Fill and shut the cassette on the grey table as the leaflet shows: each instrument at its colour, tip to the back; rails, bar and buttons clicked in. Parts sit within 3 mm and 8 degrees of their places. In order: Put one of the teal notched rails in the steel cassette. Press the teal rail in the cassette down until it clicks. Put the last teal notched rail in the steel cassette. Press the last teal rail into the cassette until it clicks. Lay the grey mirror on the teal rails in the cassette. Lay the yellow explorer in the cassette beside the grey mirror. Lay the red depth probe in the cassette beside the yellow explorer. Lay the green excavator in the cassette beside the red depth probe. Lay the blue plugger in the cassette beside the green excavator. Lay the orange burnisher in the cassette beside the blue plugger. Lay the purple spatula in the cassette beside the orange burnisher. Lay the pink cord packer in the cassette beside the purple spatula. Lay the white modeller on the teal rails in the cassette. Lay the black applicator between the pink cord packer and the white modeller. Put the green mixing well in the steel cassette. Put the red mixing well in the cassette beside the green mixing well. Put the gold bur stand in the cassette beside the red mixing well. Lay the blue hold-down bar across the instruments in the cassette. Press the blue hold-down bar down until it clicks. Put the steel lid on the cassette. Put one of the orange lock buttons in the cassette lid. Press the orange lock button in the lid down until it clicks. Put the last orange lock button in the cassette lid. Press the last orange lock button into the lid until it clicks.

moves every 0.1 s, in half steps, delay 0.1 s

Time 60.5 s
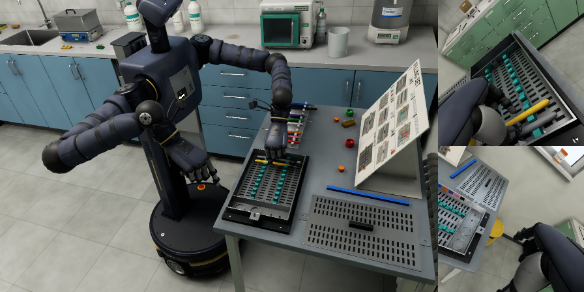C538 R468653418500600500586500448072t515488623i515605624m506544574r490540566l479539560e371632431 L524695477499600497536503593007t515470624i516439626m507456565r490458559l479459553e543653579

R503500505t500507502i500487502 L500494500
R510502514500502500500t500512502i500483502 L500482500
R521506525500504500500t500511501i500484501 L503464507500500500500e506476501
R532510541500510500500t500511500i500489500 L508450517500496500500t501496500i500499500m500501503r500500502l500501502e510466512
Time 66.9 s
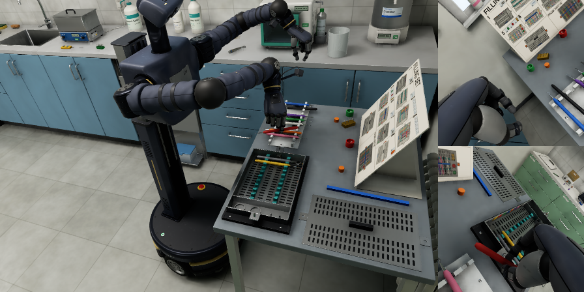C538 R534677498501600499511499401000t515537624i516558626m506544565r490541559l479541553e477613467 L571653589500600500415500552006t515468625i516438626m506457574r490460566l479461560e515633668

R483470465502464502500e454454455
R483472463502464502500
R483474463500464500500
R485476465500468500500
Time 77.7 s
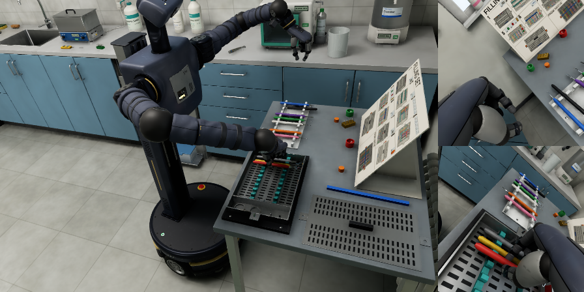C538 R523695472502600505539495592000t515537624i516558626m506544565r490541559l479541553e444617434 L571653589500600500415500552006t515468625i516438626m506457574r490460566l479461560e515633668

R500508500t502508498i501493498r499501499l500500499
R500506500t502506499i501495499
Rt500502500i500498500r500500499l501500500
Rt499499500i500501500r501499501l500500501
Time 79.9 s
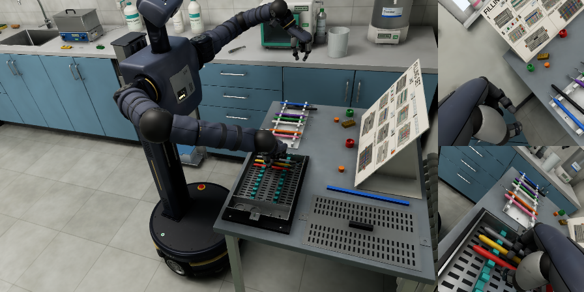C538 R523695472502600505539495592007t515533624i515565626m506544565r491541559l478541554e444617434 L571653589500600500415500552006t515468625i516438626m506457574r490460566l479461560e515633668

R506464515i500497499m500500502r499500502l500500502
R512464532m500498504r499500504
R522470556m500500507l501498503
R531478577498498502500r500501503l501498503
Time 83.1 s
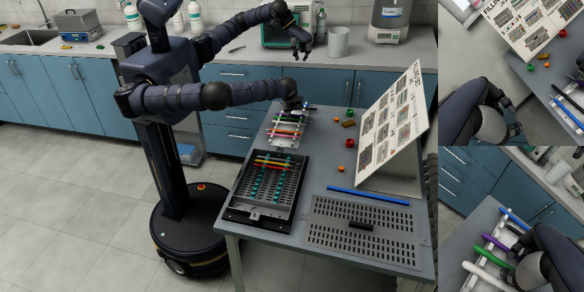C538 R550696544500600502537498593005t515533624i515562625m507544574r490540566l479539560e483625475 L571653589500600500415500552006t515468625i516438626m506457574r490460566l479461560e515633668

Re500510498
hold
hold
Rt500504500i500496500
hold
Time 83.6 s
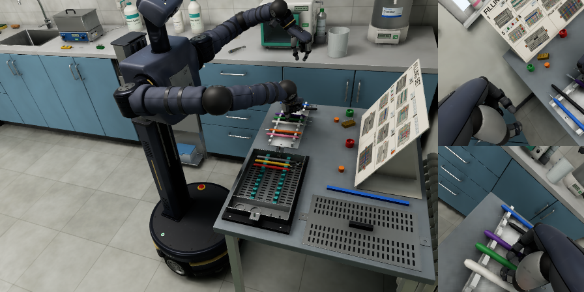C538 R550698544500600502537498593005t515533624i515562625m507544574r490540566l479539560e483627474 L571653589500600500415500552006t515468625i516438626m506457574r490460566l479461560e515633668

Rt500504500i500495500
Rt500504500i501495500
Rt500502499i500497499
Rt501506498i501494498m500500497r500500498l500500498
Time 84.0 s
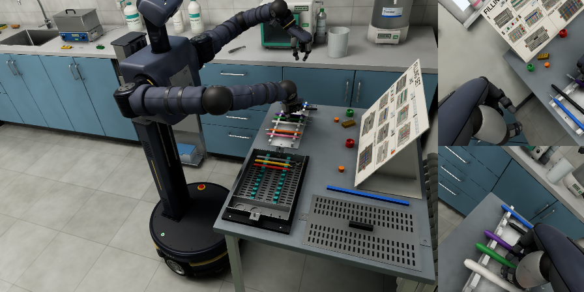C538 R550697544501600502537498593000t515536625i516558626m507544574r490540566l479539560e483627474 L571653589500600500415500552006t515468625i516438626m506457574r490460566l479461560e515633668

R500502500r500500497l501500497
Rt501508498i501493498m500500497
Rm500500497r500500497l501501497
Rm500500497r500500497
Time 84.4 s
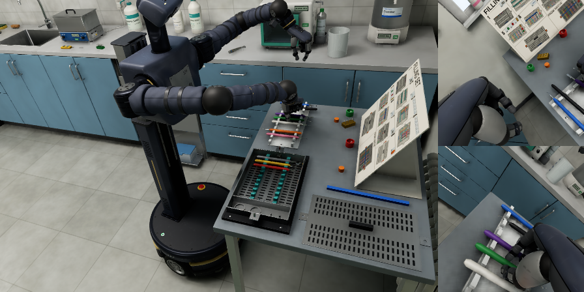C538 R550698544500600502537498593000t515536624i516557625m507544571r490540563l479539557e483627474 L571653589500600500415500552006t515468625i516438626m506457574r490460566l479461560e515633668

Rm500500497l500500498
R500498500m500500497r500501497l500500498
R500486500e499502496
R498472498m500500497l500501498e495500489
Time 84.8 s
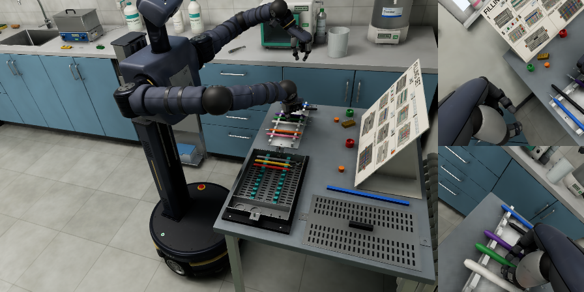C538 R550697544500600502537498593000t515536624i516557626m507544568r490540560l479540554e483627474 L571653589500600500415500552006t515468625i516438626m506457574r490460566l479461560e515633668

R495460489e491496480
R490456474e486494470
R479460448e473488450
R470468425
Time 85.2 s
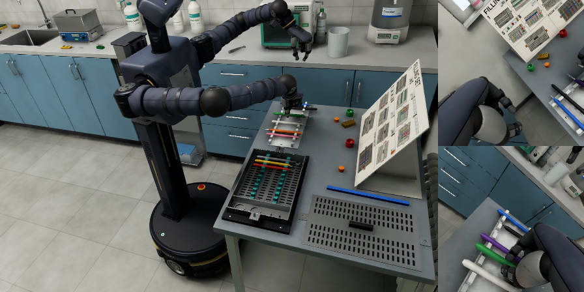C538 R549690542501600502537498593000t515537624i516557626m507544565r490541559l479540553e481626470 L571653589500600500415500552006t515468625i516438626m506457574r490460566l479461560e515633668

R465476408
R462482401502500498500
R460488401t500507498r500501499
R460492401
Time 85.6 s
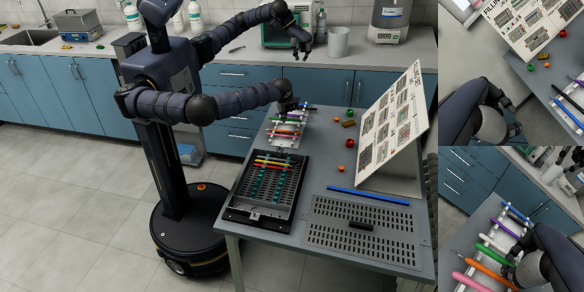C538 R541684520502600503537497593000t515537624i516557626m507544565r490541559l479541553e467623450 L571653589500600500415500552006t515468625i516438626m506457574r490460566l479461560e515633668

R462496401
R462500401502500502500
R460502399
R460504399502500500500
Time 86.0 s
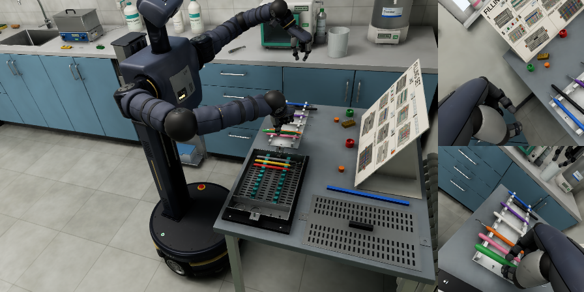C538 R532683498502600504537496593000t515537624i516557626m507544565r490542558l479541553e453625438 L571653589500600500415500552006t515468625i516438626m506457574r490460566l479461560e515633668

R462508401
R463510406
R468514416
R474518431
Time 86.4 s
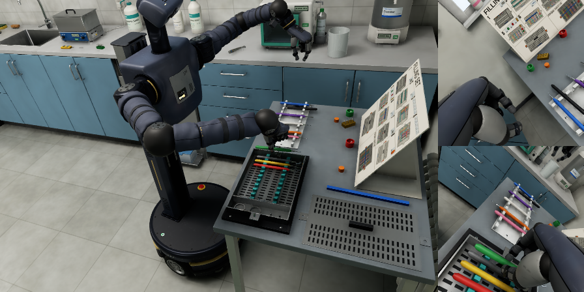C538 R524685477502600504537495593000t515537624i516557626m507544565r490542558l479541553e440629430 L571653589500600500415500552006t515468625i516438626m506457574r490460566l479461560e515633668

R481522453500500500500
R488528472
R496530487
R500526498
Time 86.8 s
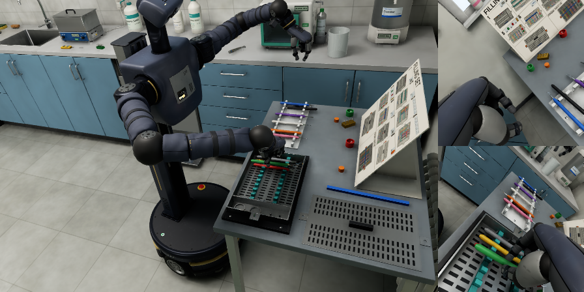C538 R520690468502600505537495593000t515537624i516557626m507544565r490542558l479541553e437632429 L571653589500600500415500552006t515468625i516438626m506457574r490460566l479461560e515633668

R500514502
hold
hold
R500500500
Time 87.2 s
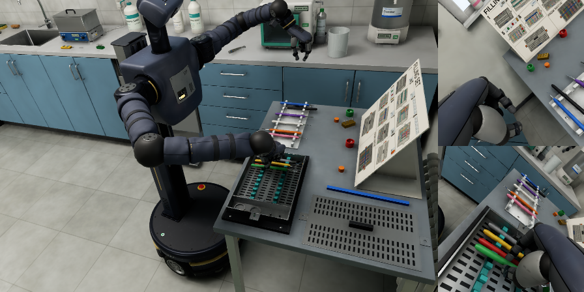C538 R520693467502600505537495593000t515537624i516557626m507544565r490542558l479541553e437633429 L571653589500600500415500552006t515468625i516438626m506457574r490460566l479461560e515633668

hold
R500504500500502500500
R500510500500506500500
R500512500500506500500
R500512500
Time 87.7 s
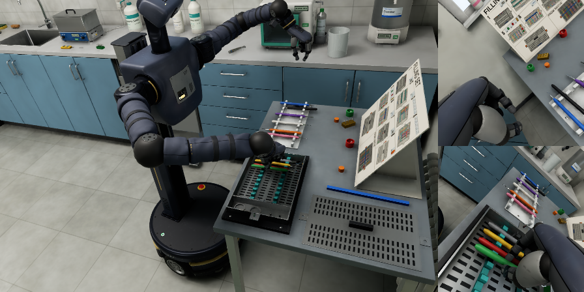C538 R520694467502600504539495592000t515537624i516557626m507544565r490542558l479541553e436634428 L571653589500600500415500552006t515468625i516438626m506457574r490460566l479461560e515633668

R500510500
R500508500
Rt501503499i501497499
Rt501500500i500499500
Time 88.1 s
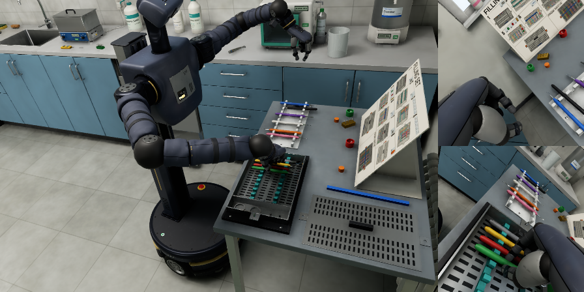C538 R520697467502600504540495591000t515537624i516557626m507544565r490542558l479541553e436635428 L571653589500600500415500552006t515468625i516438626m506457574r490460566l479461560e515633668

R500500500t500498500i500502500
Rt500497500i500503500
Rt500497500i500504500
Ri499503500
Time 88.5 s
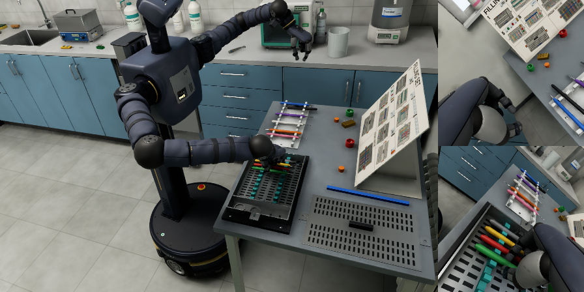C538 R520697467502600504540495591003t515534624i516559625m507544565r490542558l479541553e437635428 L571653589500600500415500552006t515468625i516438626m506457574r490460566l479461560e515633668

Rt500499500i499503500
Ri499504500
hold
R500498502i499504501
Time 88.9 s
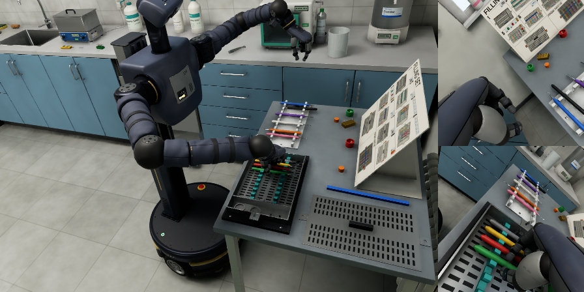C538 R520697467502600504540495591004t515533624i516560625m507544565r490542558l479541553e436635428 L571653589500600500415500552006t515468625i516438626m506457574r490460566l479461560e515633668

R500496502i499504501
R500494500i499504501
Ri499504501
R500498500
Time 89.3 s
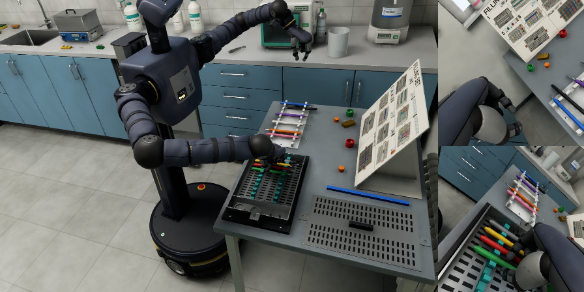C538 R520696467502600504540495591005t515533624i515562625m507544565r490542558l479541553e436634428 L571653589500600500415500552006t515468625i516438626m506457574r490460566l479461560e515633668

hold
hold
hold
R500486502
R500470500500502500500i500501501
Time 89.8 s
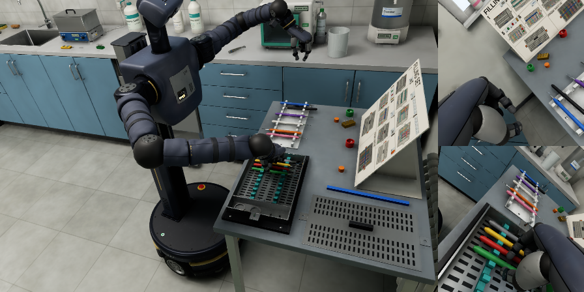C538 R520695467502600504540495591006t515533624i515564626m507544565r490542558l479541553e436634428 L571653589500600500415500552006t515468625i516438626m506457574r490460566l479461560e515633668

R497452492500506500500i500499500m500500502r500500502l500500502
R490440482500508500500i500497499m500500505r500499504l500499504
R480438469502512500500
R474446458502516500500m500500502r500500504l500500503
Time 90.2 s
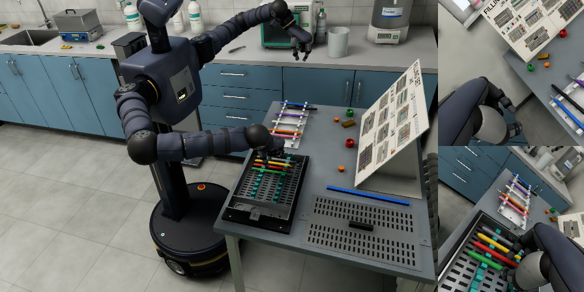C538 R519684465503600504545495589006t515533624i515563626m507544568r490541561l478540555e434630428 L571653589500600500415500552006t515468625i516438626m506457574r490460566l479461560e515633668

R476458458500514500500m499500502r499500503l500500502
R481468467500508502500m499500502r500500502
R488484482500504502500r500500502l500500502
Rm500500502r500500502
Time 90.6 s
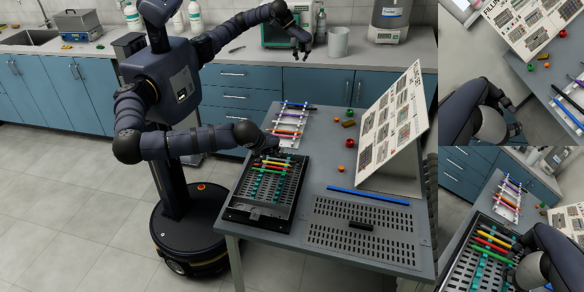C538 R514675456503600505553495585005t515532624i515562625m506544571r490541564l478540558e425626425 L571653589500600500415500552006t515468625i516438626m506457574r490460566l479461560e515633668

R500500500m500500502l501500501
Rm500500502r500499501
Rm500500502
R502498500500500498500l500499500
R505492505505502493500e494494499
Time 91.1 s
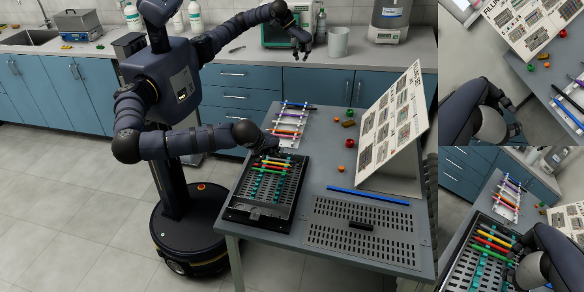C538 R514675456503600505553495585005t515532624i515562625m506543574r490540566l479540559e425626425 L571653589500600500415500552006t515468625i516438626m506457574r490460566l479461560e515633668

R510484512510502485500e484496498
R514476516515504480500e482506495
R517466519520508473500e475508494
R522454517523510467500e471510494
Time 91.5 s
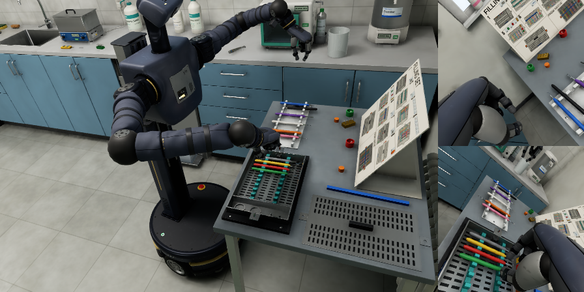C538 R518670460518597515554477581005t515532624i515562625m506543574r490540566l478539559e420626425 L571653589500600500415500552006t515468625i516438626m506457574r490460566l479461560e515633668

R525442512526514461500e462508495
R525432506528522458500e460512494
R523424493528528458500e452514495
R519418479528534458500e452512497
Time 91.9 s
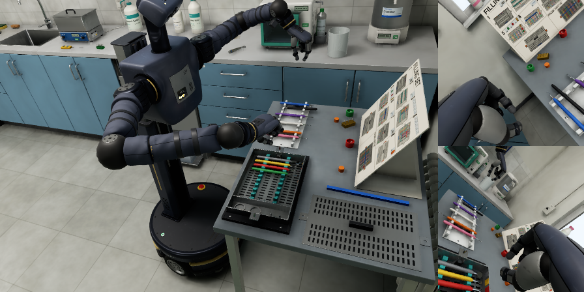C538 R524657462546585527553450568005t515532624i515562625m506543574r490540566l478539559e414628424 L571653589500600500415500552006t515468625i516438626m506457574r490460566l479461560e515633668

R512418461526542459500e448516498
R504422444526548463500e439510501
R494434428524552471500e439510503
R482450417523558479500e443518506
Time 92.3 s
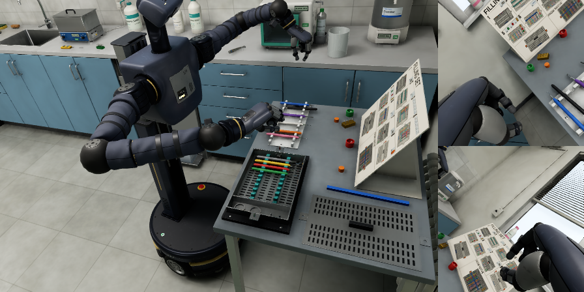C538 R527637450578560519553422533005t515532624i515562625m506543574r490540566l478539559e399630424 L571653589500600500415500552006t515468625i516438626m506457574r490460566l479461560e515633668

R469468411522560489500e438514507
R457488409520560499500
R446508413517558509500e444512512
R437526422516554516500e447512515
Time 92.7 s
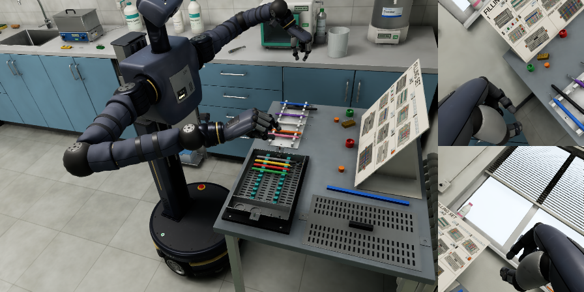C538 R518633429581558491558418496005t515532624i515562625m506543574r490540566l478539559e386633426 L571653589500600500415500552006t515468625i516438626m506457574r490460566l479461560e515633668

R429542435515548524500
R424552451514542530500
R422556466514536532500
R424556479513528534500
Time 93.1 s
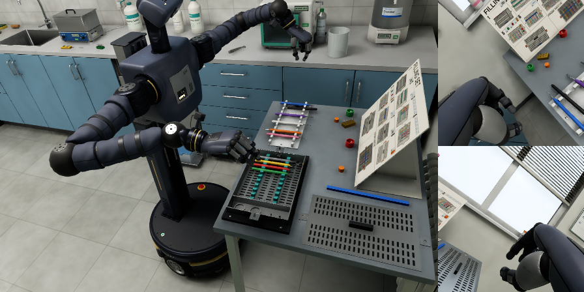C538 R501645417561575474567434467005t515532624i515562625m506543574r490540566l478539559e375634430 L571653589500600500415500552006t515468625i516438626m506457574r490460566l479461560e515633668

R429554490511522534500
R436548497510518530500
R443540502508514527500
R455530504507508521500
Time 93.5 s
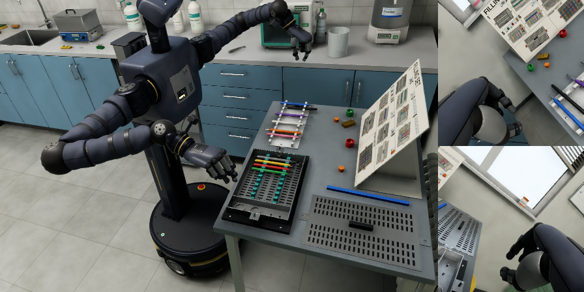C538 R485656415538588473574453452005t515532624i515562625m506543574r490540566l478539559e368635433 L571653589500600500415500552006t515468625i516438626m506457574r490460566l479461560e515633668

R469520506506504515500
R483510504503504508500
hold
hold
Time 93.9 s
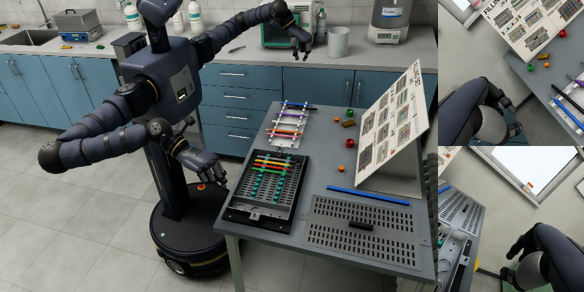C538 R480659416531592475576460449005t515532624i515562625m506543574r490540566l478539559e366635434 L571653589500600500415500552006t515468625i516438626m506457574r490460566l479461560e515633668

R500498500500500502500 L500502500
R494496499503498505500 L495508493500504500500
R488494500507498509500 L492514487500510500500
R480490499512498516500 L490518484502520500500
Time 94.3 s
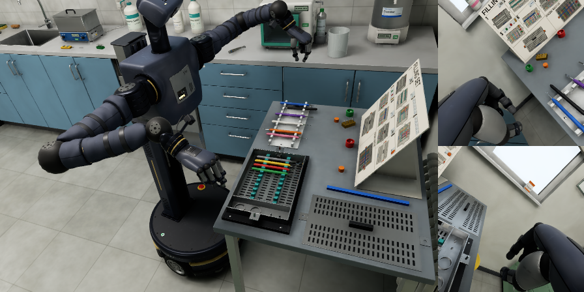C538 R479659416528593477578464449005t515532624i515562625m506543574r490540566l478539559e366635434 L570655587500600500416500555006t515468625i516438626m506457574r490460566l479461560e515633668

R478484501517496521500 L490522482500526500500
R476482501519496525500 L492524483500532500500
R474480500521496525500 L490524482500536502500
R475484502519496523500 L489526480500538502500
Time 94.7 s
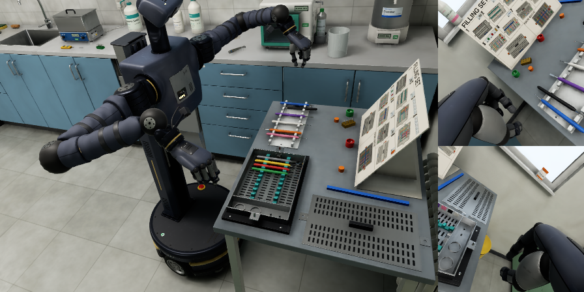C538 R473655417512599491584486447005t515532624i515562625m506543574r490540566l478539559e369634433 L568660583500600500432499573006t515468625i516438626m506457574r490460566l479461560e515634668

R481486503513496520500 L489526480500538500500
R484490502510498516500 L490526482500538500500
R486494500507498509500 L490526482500536500500
L490528482502536500500
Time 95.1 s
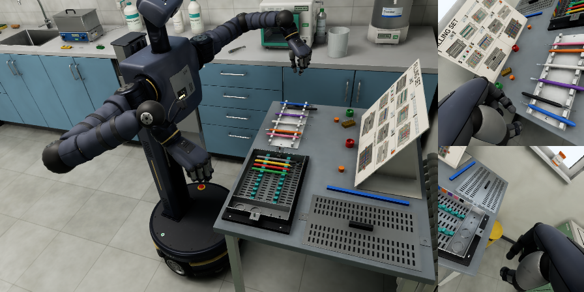C538 R469653418501600499586499448005t515532624i515562625m506543574r490540566l478539559e371633431 L566665580500600501453499588006t515468625i516438626m506457574r490460566l479461560e516634668

L490528482502538500500
R500500500 L492528485500538502500
L492530485500538502500
L492530487500538500500
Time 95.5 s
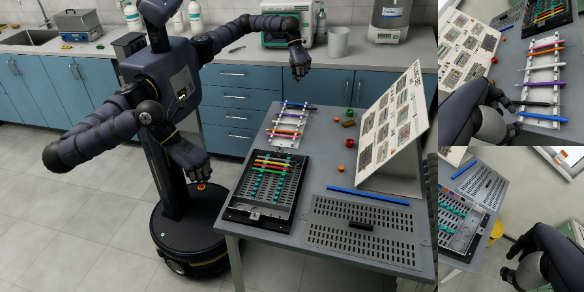C538 R468653418500600500586500449005t515532624i515562625m506543574r490540566l478539559e371633431 L564671576500600502480498598006t515468625i516438626m506457574r490460566l479461560e519635665

L492530487500536500500
L492530487502536500500
L494530489502538500500e521502481
L495530491500536500500e519502483
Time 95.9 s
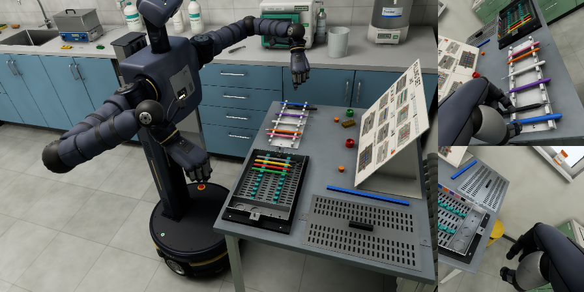C538 R468653418500600500586500449005t515532624i515562625m506543574r490540566l478539559e371633431 L563678573500600503508497600006t515468625i516438626m506457574r490460566l479461560e523637661

L497530493500534500500e516504484
L497526495500528500500
L499522496500522500500
L498522498500516500500
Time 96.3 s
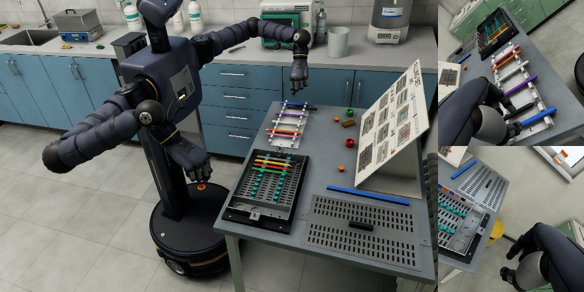C538 R468653418500600500586500449005t515532624i515562625m506543574r490540566l478539559e371633431 L562684572501600503532497595006t515468625i516438626m506457574r490460566l479461560e527638657

L498520500502510500500
L500512500
hold
hold
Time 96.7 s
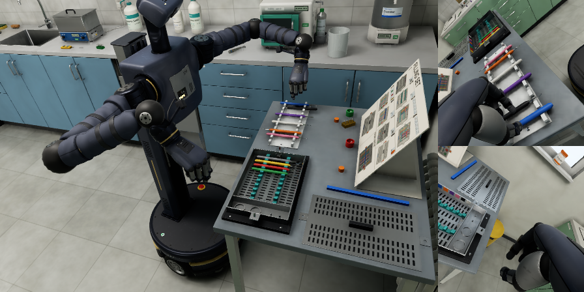C538 R468653418500600500586500449005t515532624i515562625m506543574r490540566l478539559e371633431 L562688571501600503538496593006t515468625i516438626m506457574r490460566l479461560e529639655

hold
L500518500498500498500
L500536500
L500538502
L500530502
